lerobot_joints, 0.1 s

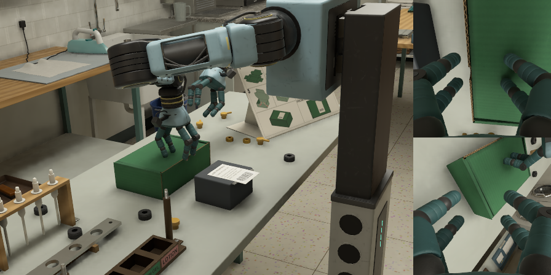R joints 92 59 -117 117 118 -32 -33, 411 -79 162, 4 71 -71, 41 63 66, 51, tips 19 -33 131, 19 34 131, -19 33 131, -19 -33 131. L joints 83 41 -106 114 -100 74 73, 375 119 95, -8 0 -100, 100 -3 -8, 51, tips 18 33 131, 19 -34 131, -19 -34 131, -19 33 131. Torso joints 818. Base. Camera -383 1258 662, 47 -81 -36, -87 -49 -4
{"right_j1.pos": 92.1, "right_j2.pos": 59.4, "right_j3.pos": -116.6, "right_j4.pos": 116.5, "right_j5.pos": 117.8, "right_j6.pos": -31.9, "right_j7.pos": -32.7, "right_grip.pos": 45, "right_thumb_x.pos": 18.6, "right_thumb_y.pos": -33.1, "right_thumb_z.pos": 131.4, "right_index_x.pos": 18.6, "right_index_y.pos": 33.8, "right_index_z.pos": 131.0, "right_middle_x.pos": -18.6, "right_middle_y.pos": 33.3, "right_middle_z.pos": 131.4, "right_ring_x.pos": -18.6, "right_ring_y.pos": -32.9, "right_ring_z.pos": 131.3, "left_j1.pos": 82.9, "left_j2.pos": 40.5, "left_j3.pos": -106.4, "left_j4.pos": 113.7, "left_j5.pos": -99.5, "left_j6.pos": 74.3, "left_j7.pos": 72.8, "left_grip.pos": 45, "left_thumb_x.pos": 18.5, "left_thumb_y.pos": 33.3, "left_thumb_z.pos": 131.3, "left_index_x.pos": 18.6, "left_index_y.pos": -33.5, "left_index_z.pos": 131.1, "left_middle_x.pos": -18.6, "left_middle_y.pos": -34.1, "left_middle_z.pos": 131.4, "left_ring_x.pos": -18.6, "left_ring_y.pos": 33.4, "left_ring_z.pos": 131.1, "t1.pos": 818.2, "forward.pos": 0.0, "left.pos": 0.0, "turn_left.pos": 0.0}

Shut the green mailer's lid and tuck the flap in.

{"right_j1.pos": 92.1, "right_j2.pos": 59.4, "right_j3.pos": -116.5, "right_j4.pos": 116.5, "right_j5.pos": 117.8, "right_j6.pos": -31.9, "right_j7.pos": -32.7, "right_grip.pos": 45, "right_thumb_x.pos": 18.6, "right_thumb_y.pos": -33.3, "right_thumb_z.pos": 131.4, "right_index_x.pos": 18.6, "right_index_y.pos": 34.2, "right_index_z.pos": 131.1, "right_middle_x.pos": -18.6, "right_middle_y.pos": 33.0, "right_middle_z.pos": 131.5, "right_ring_x.pos": -18.6, "right_ring_y.pos": -33.3, "right_ring_z.pos": 131.3, "left_j1.pos": 82.8, "left_j2.pos": 40.4, "left_j3.pos": -106.6, "left_j4.pos": 114.1, "left_j5.pos": -100.3, "left_j6.pos": 74.2, "left_j7.pos": 73.5, "left_grip.pos": 45, "left_thumb_x.pos": 17.8, "left_thumb_y.pos": 33.4, "left_thumb_z.pos": 131.3, "left_index_x.pos": 18.6, "left_index_y.pos": -33.3, "left_index_z.pos": 130.7, "left_middle_x.pos": -18.6, "left_middle_y.pos": -34.0, "left_middle_z.pos": 131.5, "left_ring_x.pos": -18.6, "left_ring_y.pos": 33.3, "left_ring_z.pos": 131.2, "t1.pos": 818.2, "forward.pos": 0.0, "left.pos": -0.2, "turn_left.pos": 0.0}
